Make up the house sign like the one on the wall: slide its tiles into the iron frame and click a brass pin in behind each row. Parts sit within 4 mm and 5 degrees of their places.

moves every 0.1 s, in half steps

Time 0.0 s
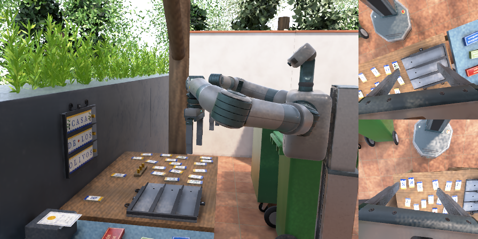C511 R550588655500600500465500406128e597532725 L515587544500600500465500406128e538533463

R502498501 L502498501
hold
R502500501
Re498498501 Le498494501
Re498494501 L502500499e498490501
Re497490503 Le498486499
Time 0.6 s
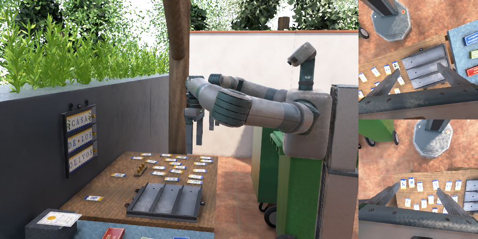C511 R550588655500600500465500406128e597531725 L515588544500600500465500406128e538532463

Re497490503 Le496484499
Re497488503 Le496480499
Re497488503 Le496476501
Re497484503 Le496474501
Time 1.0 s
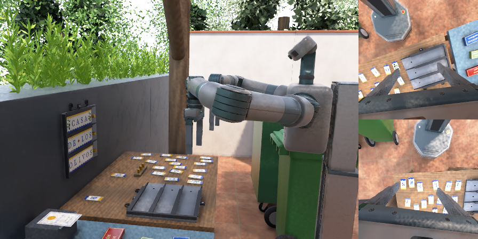C511 R550588655500600500465500406128e596529726 L515588544500600500465500406128e537528463

R502500499e497482503 L504498501e496472501
Re497482503 Le496470501
Re497482503 Le496470501
Re499480502 Le496468501
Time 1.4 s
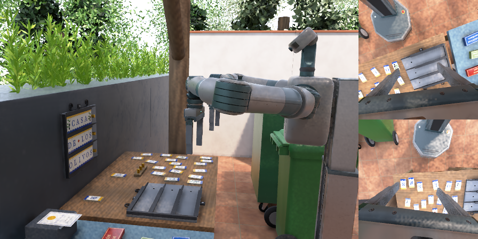C511 R550588655501600500465500406128e596525726 L515588544500600500465500406128e537523462

Re499482502 Le494472502
Re499482502 Le495472504
Re498480501 Le495470504
R502498501e498480501 Le495470504
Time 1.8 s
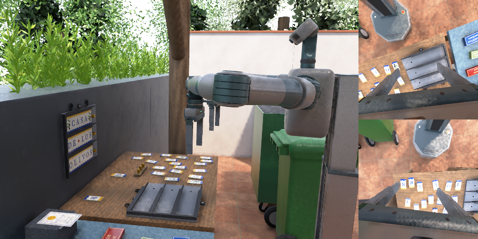C511 R550588655500600500465500406128e596521727 L515588544500600500465500406128e537517462

Re498482501 Le495470506
Re500484500 Le495474504
Re498486501 L502496501e495478506
R502496501e500488500 Le495482504
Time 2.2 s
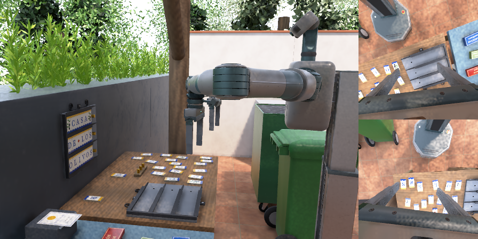C511 R550588655500600500465500406128e595518727 L515588544500600500465500406128e536513462

Re500494500
hold
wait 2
R502496499
hold
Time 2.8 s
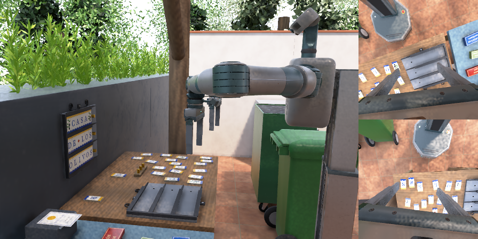C511 R550588655500600500465500406128e596517727 L515588544500600500465500406128e536511462

hold
hold
B501499499
B507495494
B518487486
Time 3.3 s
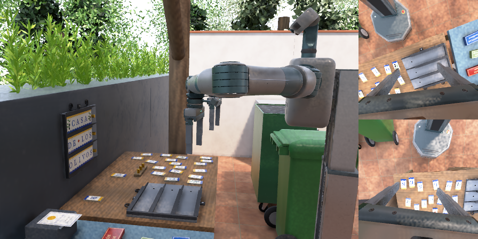C511 R550588656500600501465501406128e596517728 L515587546500600500464500407128e535511464

B528478478
B537471471
B543466465
B546464462
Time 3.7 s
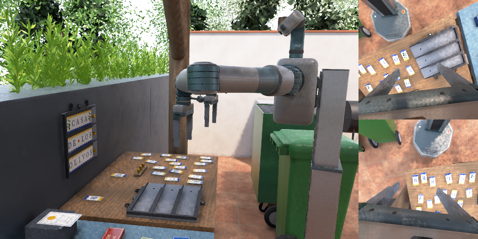C511 R547588682501600500457500410128e599517749 L502588575500600500457500410128e515511492

B546463462
B545465463
B540468467
B533474472
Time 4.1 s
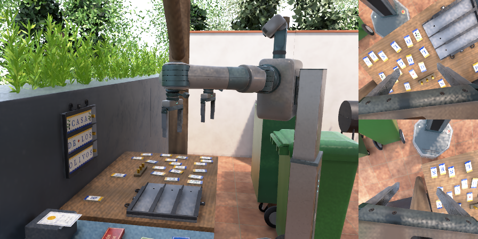C511 R547588715500600500447500415128e605517776 L490588614500600500447500415128e494511529

B525481479
B515489488
hold
hold
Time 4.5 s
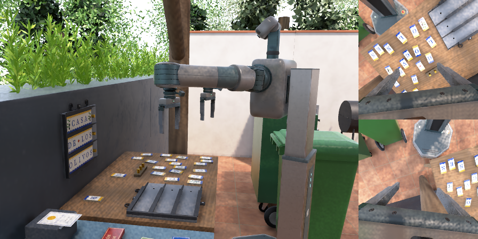C511 R548588728500600499444500417128e609517786 L487587629500600499443499418128e487511544

hold
hold
hold
hold
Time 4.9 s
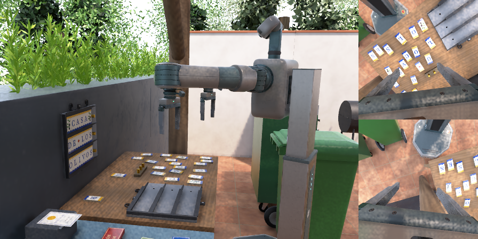C511 R548588726500600500444500417128e609517785 L487588627500600500444500417128e488511543

hold
hold
hold
hold
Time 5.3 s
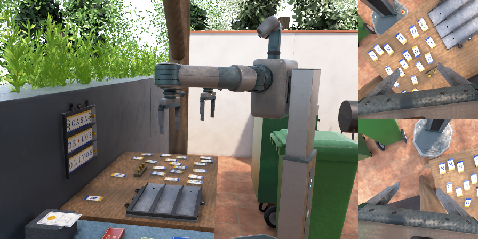C511 R548588727500600500444500417128e609517786 L487587628500600500443500418128e488511543

hold
hold
hold
E502506
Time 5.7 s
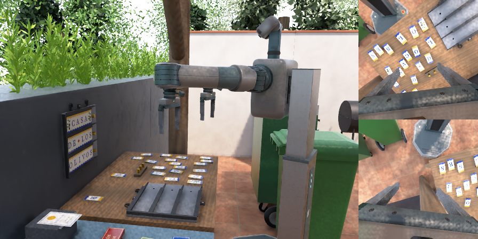C511 R547588727500600500444500417128e609517786 L487588628500600500444500417128e487511543

E505514
E506517
hold
hold
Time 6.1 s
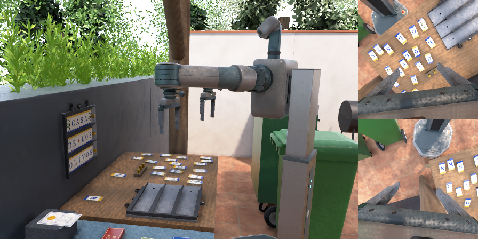C511 R548588727500600500444500417128e609517786 L487587628500600500443500417128e487511543

hold
hold
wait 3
R517498507 L507510512500498500460
R536498517 L511526528500494500460
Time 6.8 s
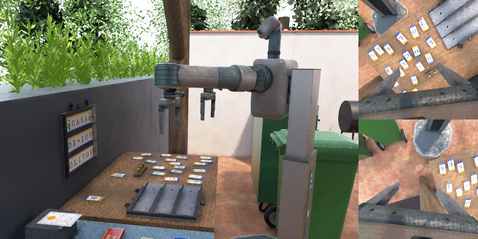C511 R549588727500600500444500417128e609517786 L487589629500600500444500417110e487511544

R565498531 L519550551500490500460
R588500545 L525568571500488500461
R607500553 L531582586501486502500
R616500558 L532588592501486502500
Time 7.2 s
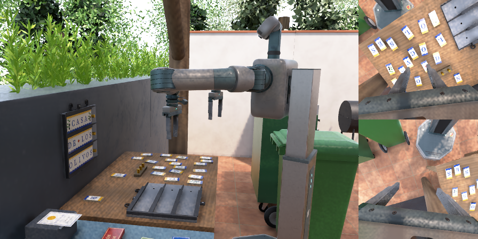C511 R564588735500600500444500417128e624517791 L491601641500600500451500413056e482516556

R619500556500500500500 L532590592501486502500e475548612
R619498556 L532592592501486502500
R619498556500500500500e653492510 L531592590500484500500
R619498556 L532592592502484499500
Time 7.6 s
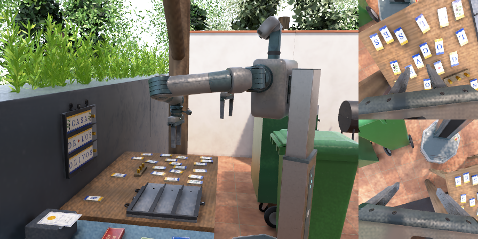C511 R585588746499600500444499417128e650517795 L496618658500600499459499409056e479526576

R619500556 L531588595503484501500
R619500556 L532584596503486501500
R619498556 L531566595501488502500e513552607
R617498555 L529548591501488502500e515538599
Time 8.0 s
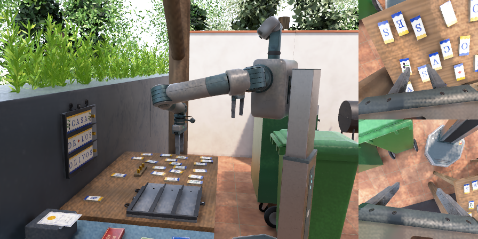C511 R606588756499600500444499417128e680517791 L501632675500600499467499406056e480537595

R606498549 L524528573e514522579
R593498540 L518516549503494501500
R559498525 L509506525
R528498510
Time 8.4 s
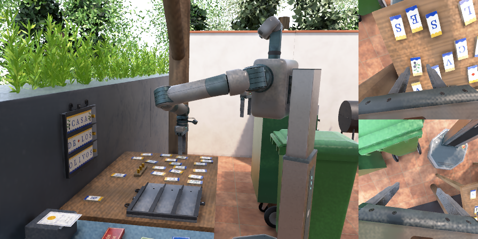C511 R620588763499600500444499417128e702516783 L505635684500600500470500405056e482540606

hold
hold
L499498498
hold
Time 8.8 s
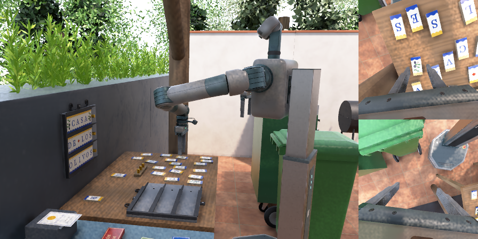C511 R620588763500600500444500417128e703516782 L504635684500600500470500405056e482540606

hold
R502496495 L500496496
L500496496
hold
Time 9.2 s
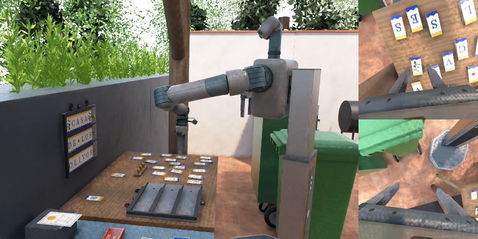C511 R621588763500600500444500417128e703516782 L504635684500600500470500405056e482540606

R500496496
hold
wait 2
L504510503500502500490
L506522506
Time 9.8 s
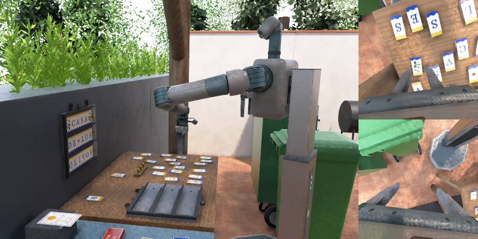C511 R620588763500600500444500417128e703516782 L505635684500600500470500405046e482540606

L506534506
L504536503
L504530500
L502520499
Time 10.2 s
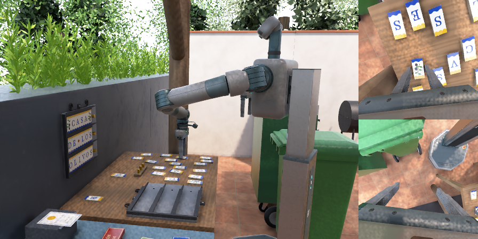C511 R620588763500600500444500417128e703516782 L505641685500600500469500405046e483544608

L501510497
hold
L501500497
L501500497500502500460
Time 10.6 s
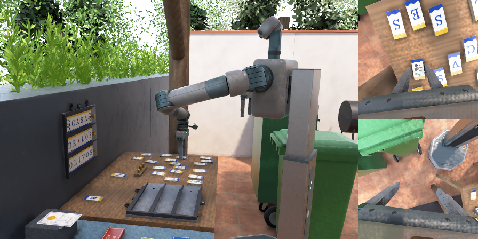C511 R620588763500600500444500417128e703516782 L505642685500600500469500405046e483545608

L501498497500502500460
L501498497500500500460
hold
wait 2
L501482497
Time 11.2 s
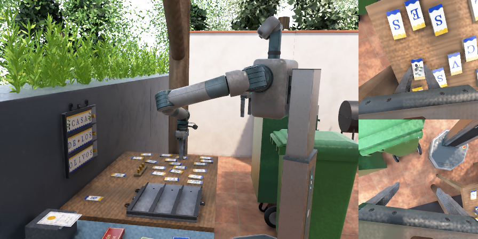C511 R620588763500600500444500417128e703516782 L505643685500600500469500405037e483545608

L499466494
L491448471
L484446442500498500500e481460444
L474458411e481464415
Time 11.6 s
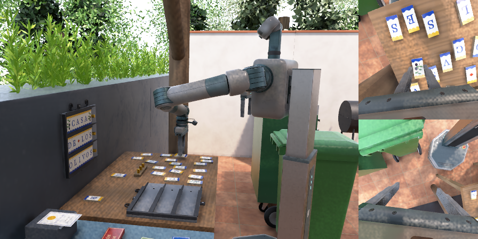C511 R620588763500600500444500417128e703516782 L503634679499600500470500405038e481541603

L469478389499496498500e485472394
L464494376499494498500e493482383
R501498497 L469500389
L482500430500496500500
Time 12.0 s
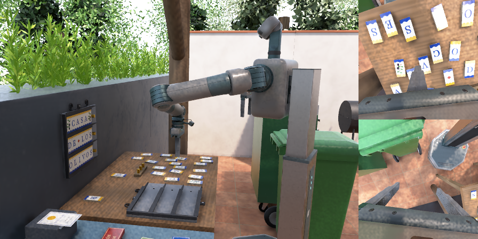C511 R620588762500600500444500417128e703516782 L498633660500600500472500404000e480536584

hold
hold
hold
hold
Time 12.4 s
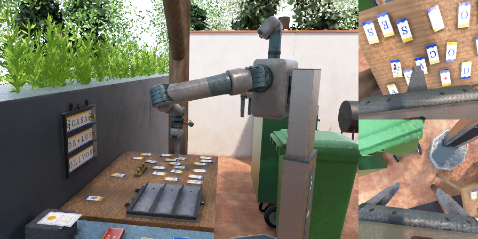C511 R620588763500600500444500417128e703516782 L497633658500600500473500404000e480536580

hold
L506498511500502500540
L513500527500502500540
L524502553500504500540
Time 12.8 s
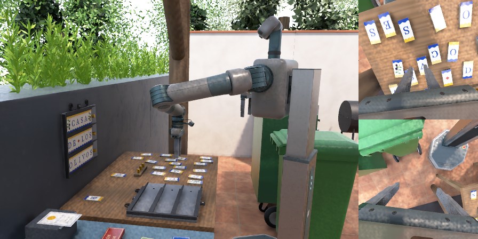C511 R620588762500600500444500417128e703516782 L498633661500600500472500404046e480537582

L533506573500506500500
L535510581500506500500
L532514576500506500500e508516585
L524512557
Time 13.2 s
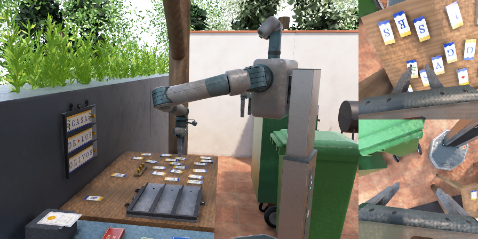C511 R620588763500600500444500417128e703516782 L504635675500600499469499405046e480540596

L518510538
L511504519
hold
hold
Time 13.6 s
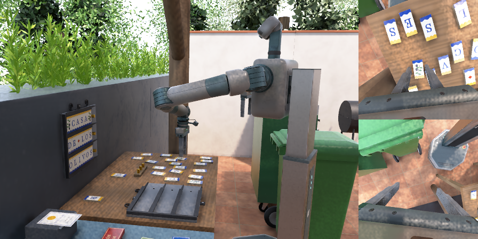C511 R620588763500600500444500417128e703516782 L506636679500600500468500405046e481541602

hold
hold
hold
L501500497
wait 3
L501510497502502499500
L500520496502504499500
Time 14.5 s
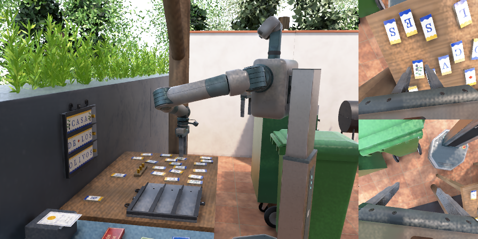C511 R620588763500600500444500417128e703516782 L506637679500600500468500405046e481541602

L500528496
L499528498501502502500
L500524500
L501516497
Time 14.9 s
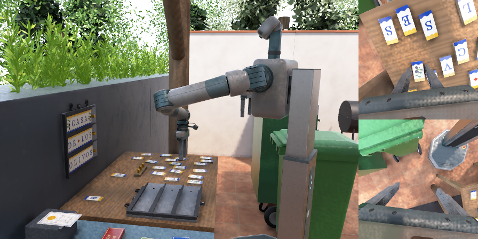C511 R620588763500600500444500417128e703516782 L506642679500600500467500406046e482545602

L501508497
hold
hold
L499498498500500500460
L499498498500500500460
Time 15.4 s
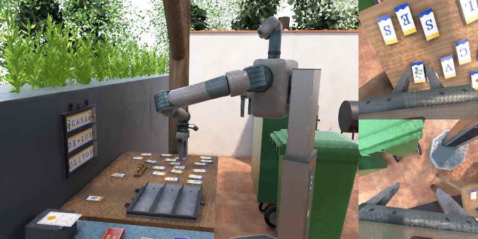C511 R620588763500600500444500417128e703516782 L506643679500600500467500406046e483545602

L499498498500500500460
hold
hold
hold
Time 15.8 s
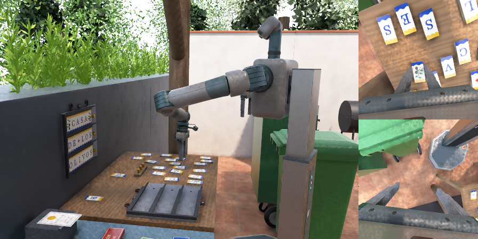C511 R620588763500600500444500417128e703516782 L505643679500600500467500406038e483545602

L501498497500500500462
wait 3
L501480497
L501462493
L492448468e486464466
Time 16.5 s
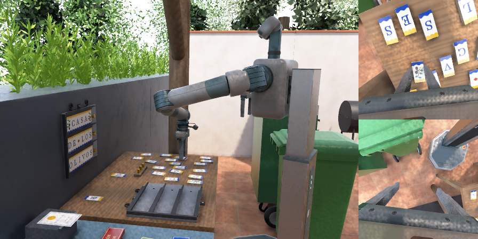C511 R620588763500600500444500417128e703516782 L505640678500600500467500406037e482544602

L482448434500498500500e484460433
L472462403500496500500e486464403
L467480381499494498500e493474383
L464494372499492498500e501480376
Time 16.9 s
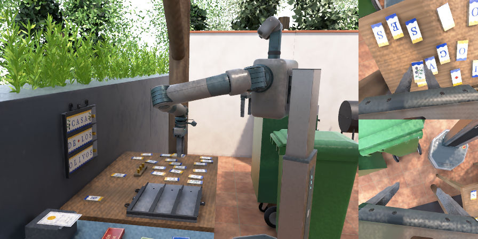C511 R620588763500600500444500417128e703516782 L502634667499600500468500405037e480538587

L463498370500492500500e509482370
L463498370500492500500e516480371
L463498370500492500500e524482373
L463498370500492500500e529476375
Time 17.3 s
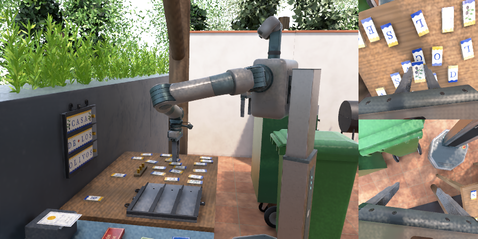C511 R620588763500600500444500417128e703516782 L494633642500600501473501404037e482534563

L462500368500492500500
L463500370500494500500
L463500370497492499500
L463498370498492501500
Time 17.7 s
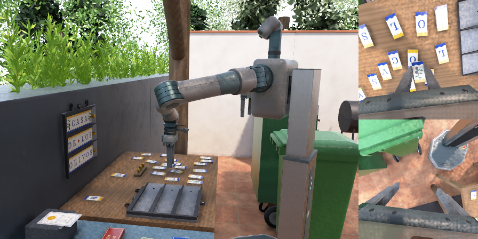C511 R620588762500600500444500417128e703516782 L488634619500600501477501403037e490530541

L461498371498492501500
L463500370498494501500
L462504372500492500500
L467512381
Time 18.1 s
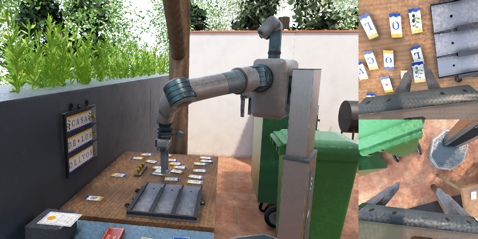C511 R620588762500600500444500417128e703516782 L482634599500600500481500402037e500527523

L470516395498494501500
L477516421498496501500
L485512447
L494504472
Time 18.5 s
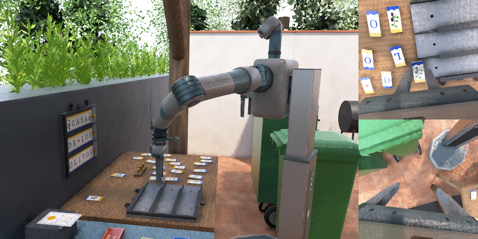C511 R620588762500600500444500417128e703516782 L477637582500600500485500401037e507525515

hold
L501498497
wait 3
L503498501
L504498503
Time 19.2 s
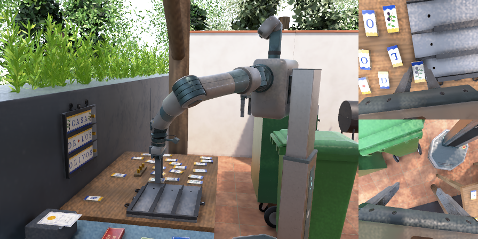C511 R620588762500600500444500417128e703516782 L476637579500600500485500401037e508525515

hold
hold
hold
L499506494
L498516488
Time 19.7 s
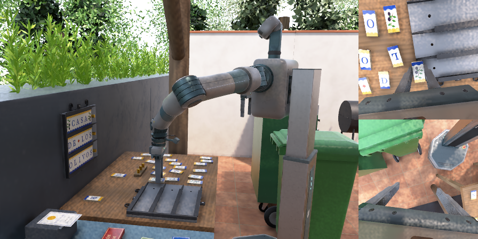C511 R620588762500600500444500417128e703516782 L476638580500600500485500401037e507525515

L496518475
L494516464500498500500
L493508454
L493502449
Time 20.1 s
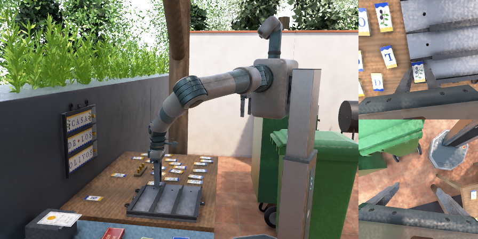C511 R620588762500600500444500417128e703516782 L475641574500600500485500401037e509525513

L494498447
L495498448
L497498456
L496498468500500500510
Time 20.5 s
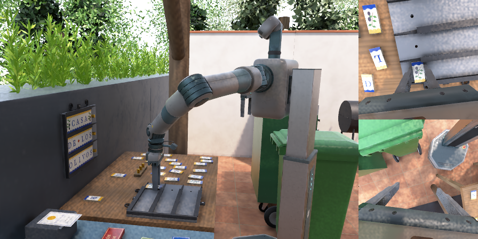C511 R620588762500600500444500417128e703516782 L473641565500600500486500401037e513523509

L498498480500500500509
hold
hold
hold
hold
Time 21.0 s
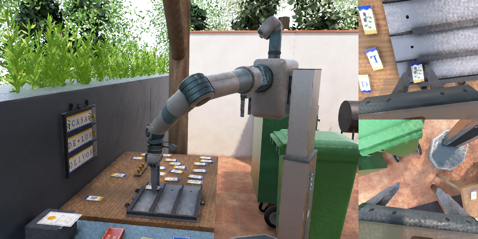C511 R620588762500600500444500417128e703516782 L473641563500600500486500401046e514523508

L503482501
L504464507
L516458537
L528464571
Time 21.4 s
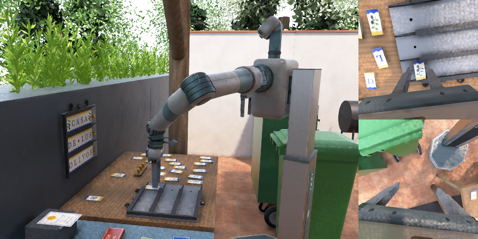C511 R620588762500600500444500417128e703516782 L474636566500600500486500401046e515522507

L540478603e458508536
L545488619e444514556
L547494624e436516567
L550498625e434518575
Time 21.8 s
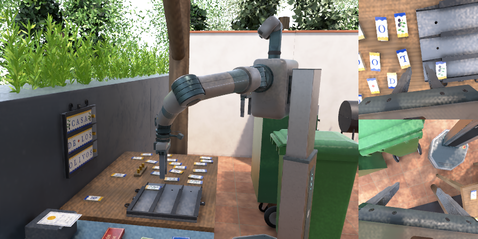C511 R620588763500600500444500417128e703516782 L482634587500600500486500401046e507524515

L552498624
L551498627
L551498627
L551498627
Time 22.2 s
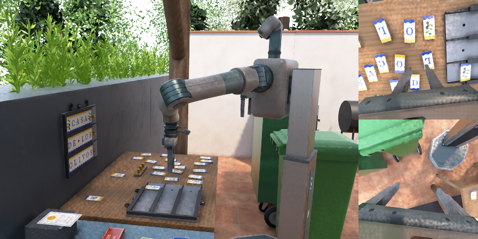C511 R620588762500600500444500417128e703516782 L491634610500600500486500401046e495528531

L550500625e442530616
L549502624e447528620
L544508615e456528615
L539512601e467530607
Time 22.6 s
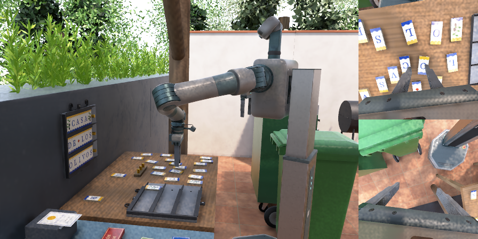C511 R620588763500600500444500417128e703516782 L499635631500600500486500401046e486534552

L531514577
L521510550
L512506526
hold
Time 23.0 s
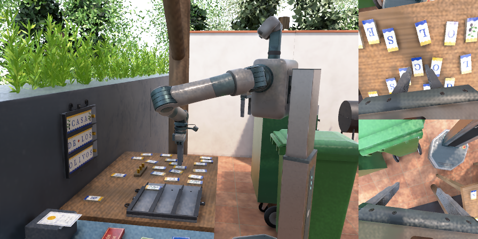C511 R620588763500600500444500417128e703516782 L502636640500600500486500401046e483538563

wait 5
L501498497
hold
hold
L501510497
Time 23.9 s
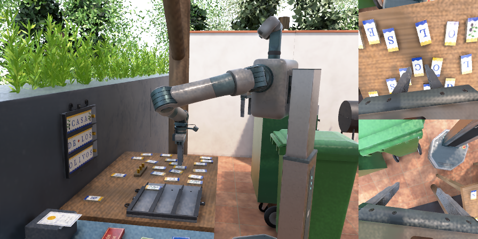C511 R620588763500600500444500417128e703516782 L502636640500600500486500401046e483538563

L499520498500502500500
L499528498
L500528500
L502524499
